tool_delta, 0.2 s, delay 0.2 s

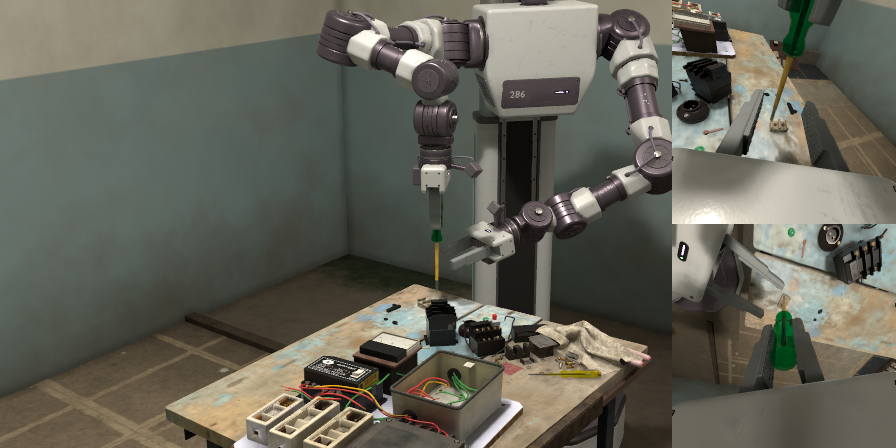R 182 565 1751, 0 100 0, -21 0 -98, 22. L 202 642 1767, -89 20 -42, -43 -2 90, 50. Camera 1365, -1 30 95, 100 4 0

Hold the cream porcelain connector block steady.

R500500499500500405478 L448512526518471496500
